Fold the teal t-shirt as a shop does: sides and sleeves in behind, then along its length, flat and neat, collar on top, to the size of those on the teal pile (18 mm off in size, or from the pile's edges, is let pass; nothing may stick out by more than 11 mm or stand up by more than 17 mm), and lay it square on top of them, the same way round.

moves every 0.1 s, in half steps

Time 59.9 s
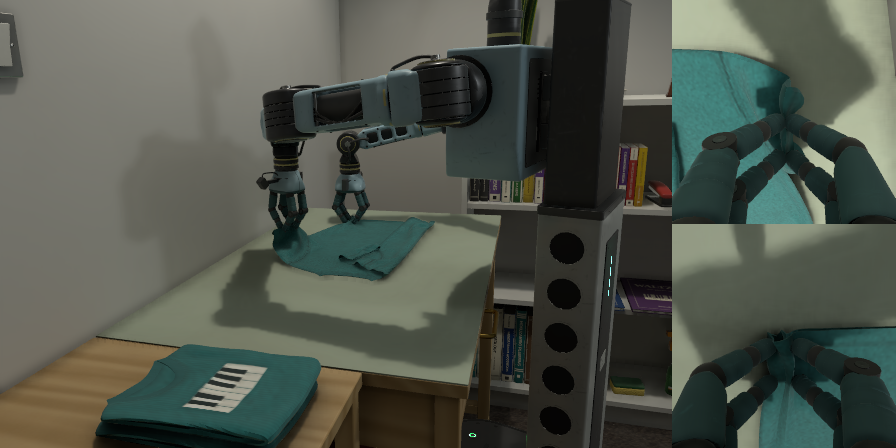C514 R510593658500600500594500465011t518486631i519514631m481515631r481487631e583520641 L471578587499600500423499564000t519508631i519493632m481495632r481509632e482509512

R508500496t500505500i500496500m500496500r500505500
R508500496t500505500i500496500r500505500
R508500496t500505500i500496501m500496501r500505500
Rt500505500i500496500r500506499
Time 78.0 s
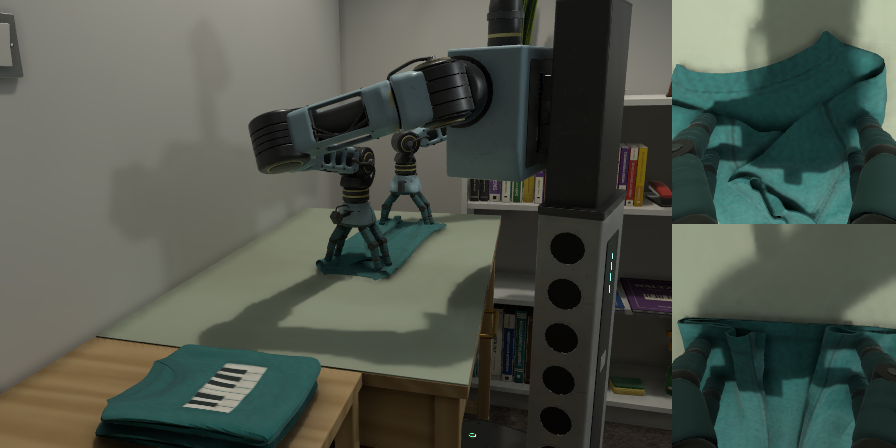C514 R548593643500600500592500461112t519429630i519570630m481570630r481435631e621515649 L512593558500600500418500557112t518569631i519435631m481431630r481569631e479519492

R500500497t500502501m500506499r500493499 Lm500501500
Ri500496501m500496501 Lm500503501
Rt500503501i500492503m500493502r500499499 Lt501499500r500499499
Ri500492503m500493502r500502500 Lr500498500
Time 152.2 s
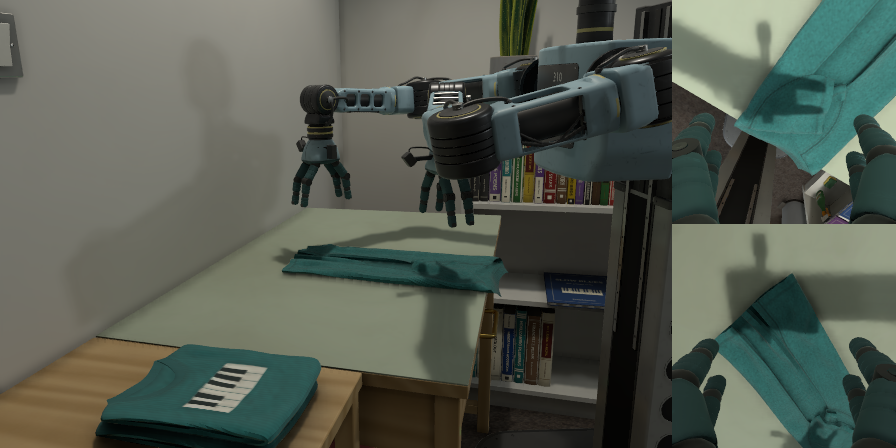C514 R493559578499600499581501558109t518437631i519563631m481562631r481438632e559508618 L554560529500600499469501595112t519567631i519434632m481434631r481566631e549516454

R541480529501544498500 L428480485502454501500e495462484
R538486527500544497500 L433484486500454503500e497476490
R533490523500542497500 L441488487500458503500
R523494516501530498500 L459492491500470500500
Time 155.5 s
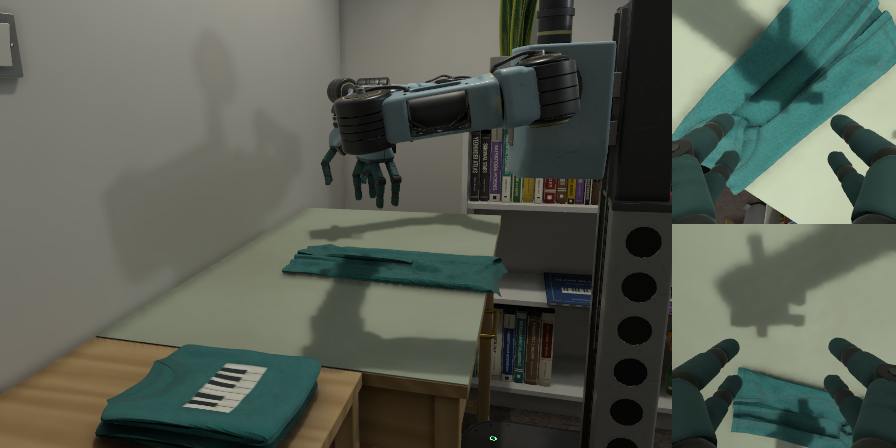C514 R507557618501600500600499496071t518457631i519544631m481543631r481455631e580508643 L521557557501600499456501590077t519545631i519452632m481453631r481547631e516511482

R473506443502506501500t500512500i500487500m500487500r500511500 L432506480502474501500t500487500i500511500m500512500r500488500
R471508442502508501500t500512500i500488500m500488500r500511500 L430508479502472501500t500488500i500511500m500511500r500488500
R470510441502508501500t500512500i500488500m500488500r500511500 L428512479499470502500t500488500i500511500m500512500r500488500
R470512441500508500500t500505500i500495500m500495500r500512500 L426514481499468502500t500493500i500511500m500512500r500488500
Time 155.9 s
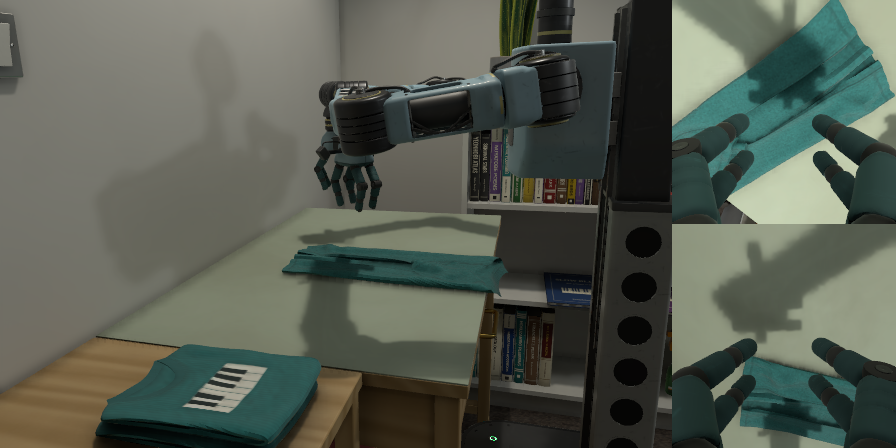C514 R502559610501600500600499492042t518471631i519530631m481529631r481467632e574508638 L510559554500600500442501582049t519529631i519465632m481466631r481533631e515511478

R469516443499508502500t500505500i500495500m500495500r500505500 L430516483499468502500t500495500i500512500m500510500r500494500
R470518444499508502500i500496500r500506500 L431518484502468501500t500497500i500505500m500505500r500495500
R471522447499508502500t500504499i500495499m500495499r500505499 L434522487502468501500i500505500m500504500r500496500
R472524448500508500500t500509498i500487497m500487497r500514497 L436524488502468501500t500495499i500508498m500508498r500492498
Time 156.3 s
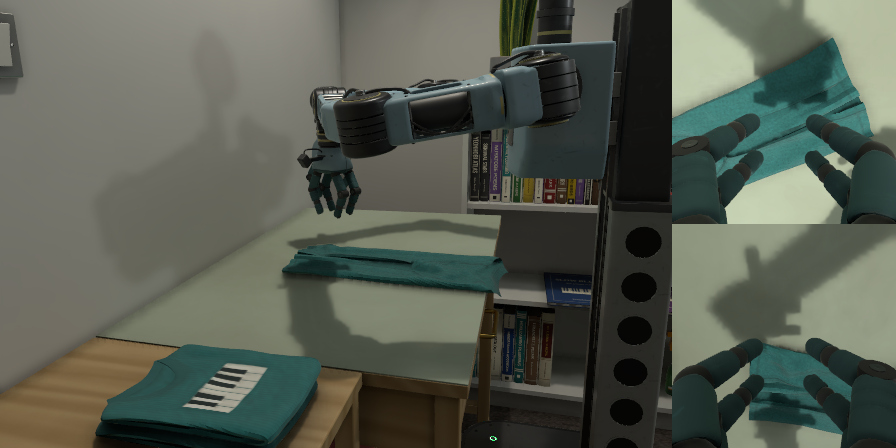C514 R496562601501600500599499488033t518476631i519525631m481524631r481475631e568510632 L498562551501600500429501570037t519526631i519473632m481474631r481527631e515511477

R473526451502508501500t501500500i500499500m500499500r500501500 L439528490499466502500t500499500i500502499m500501500r500499500
R473528453502508501500t500498501m500503501 L442528493500466503500i500501500r500499500
R475530458500508503500t500496501 L448530495500468503500m500498501r500501501
R478532460499508502500 L453532499502468501500m500499500
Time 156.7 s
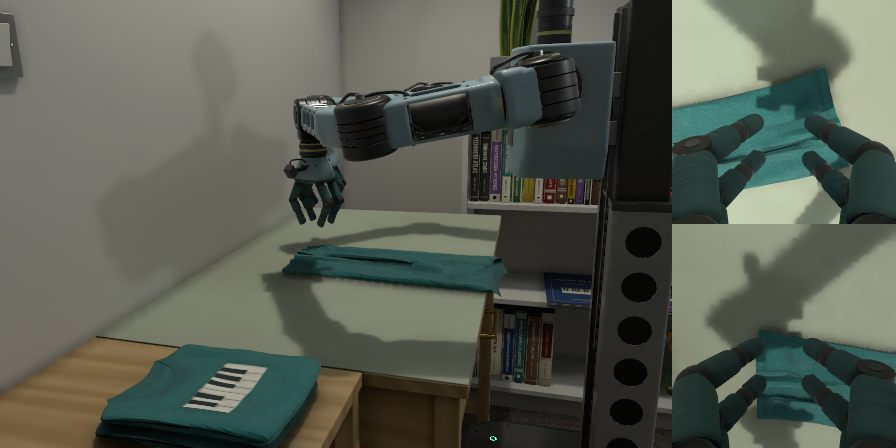C514 R492567593500600500599500483032t519476631i519524631m481524631r481476631e563511625 L489567550500600500417500556033t519525631i519475631m481475631r481525631e516513479

R480534464499508502500r500499500 L457534500502470501500
R483534466500508500500 L460534502500470500500
R483534469502508501500 L466534504499472502500
R485534473502506501500 L471534505500472503500
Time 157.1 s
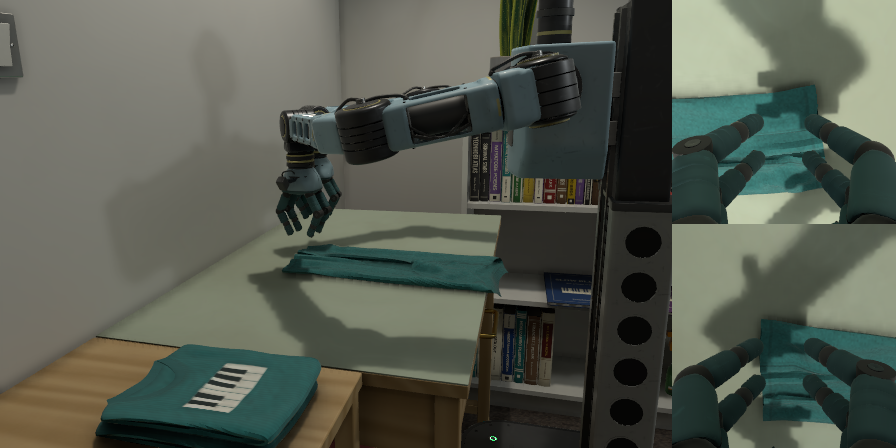C514 R489572588501600500598500479033t519475631i519524631m481525631r481475631e559514619 L482572551501600500409501541034t519525631i519475631m481475631r481525631e516515482

R487532477502506501500 L476532504500474503500
R488532480499506502500 L479532504502476501500
R491528483499506502500 L484528505502480501500
R493526487 L486526505500484500500
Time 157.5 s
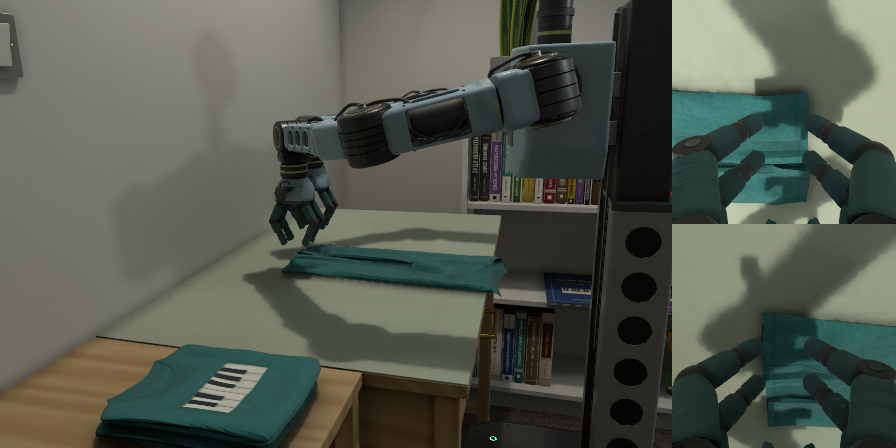C514 R486578585500600500597500476033t519475631i519524631m481525631r481475631e558516614 L479578552500600500404500529034t519525631i519475631m481475631r481525631e517516486

L492518504500488500500
hold
R501502498
hold
L501498498
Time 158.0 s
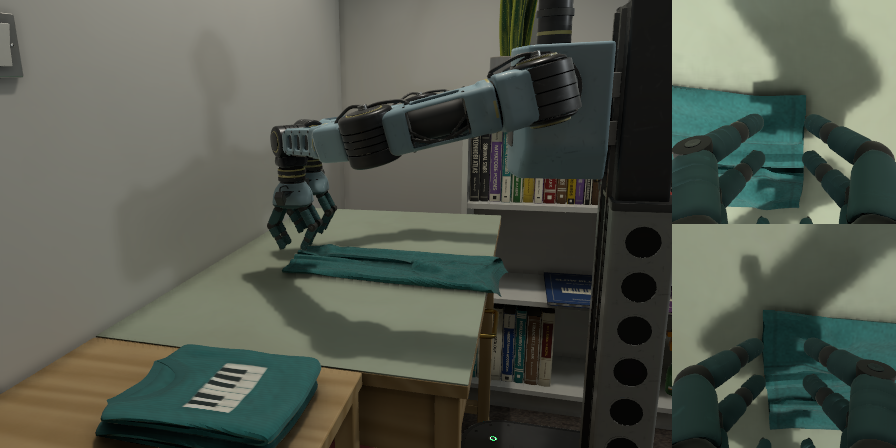C514 R486579584500600500597500475033t519475631i519524631m481525631r481475631e557516612 L478580552500600500403500525034t519525631i519475631m481475631r481525631e518517487

hold
hold
hold
R504498501 L502496501
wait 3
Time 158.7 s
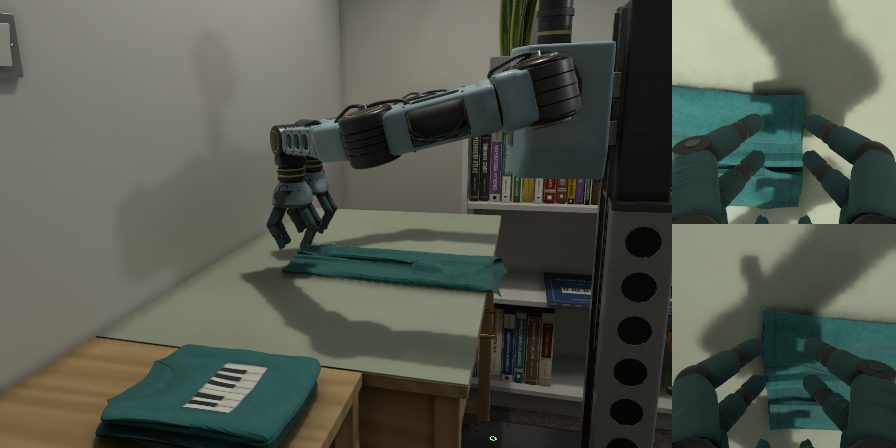C514 R486579585500600500597500475033t519475631i519524631m481525631r481475631e557517613 L477579553500600500403500525034t519525631i519475631m481475631r481525631e518517488

hold
R503512500500502500500 L504512498
R502526501500504500500 L504524498
R502540501 L504540498
R502548501500506500500 L504546498
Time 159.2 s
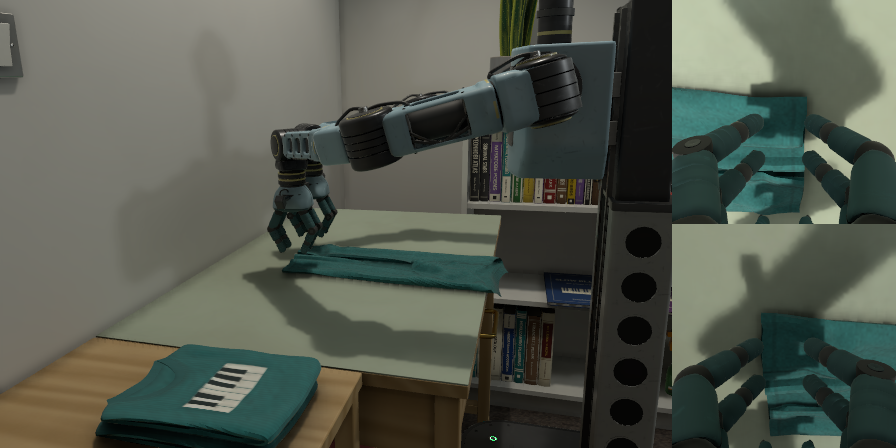C514 R486583585500600500596500474033t519475631i519524631m481525631r481475631e557518612 L478582553500600500403500525034t519525631i519475631m481475631r481525631e518518488

R503546502 L504548498500500503500
R503544502500506500500 L504544498
R504534501 L501534498
R503524500 L501526498
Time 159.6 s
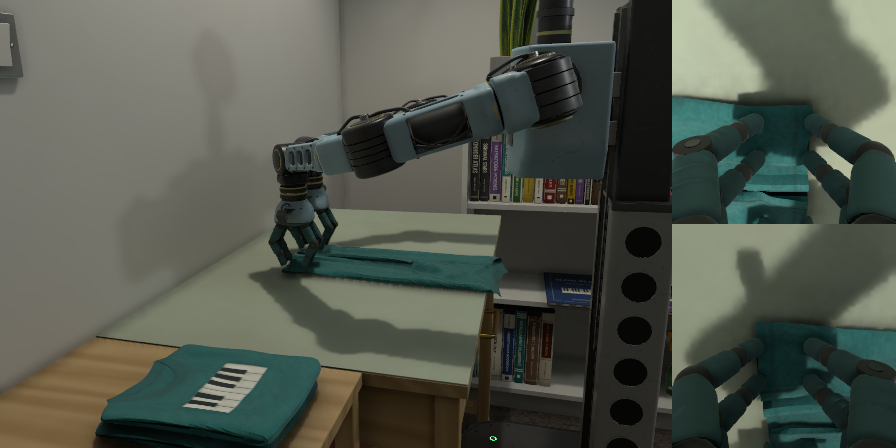C514 R486590585501600500596499471033t519475631i519524631m481525631r481475631e557521610 L478590552500600500403500525034t519525631i519475631m481475631r481525631e519521489

R503518500502500501500 L501518498500500500500
R503514500 L504514498
R503510500
hold
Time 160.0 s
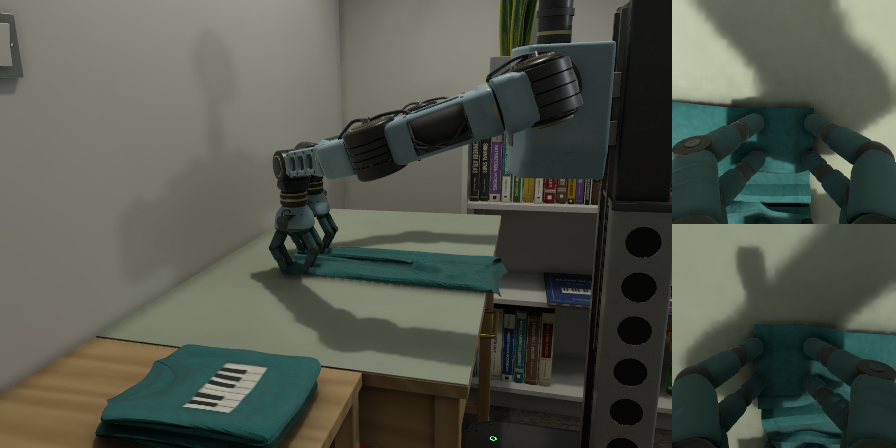C514 R486593585500600500596500471033t519475631i519524631m481525631r481475631e557522609 L478592552500600500403500525034t519525631i519475631m481475631r481525631e520523490

L501502498
hold
hold
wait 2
R506502499t500505500i500495500m500495500r500505500 L504500498t500495500i500505500m500504500r500494500
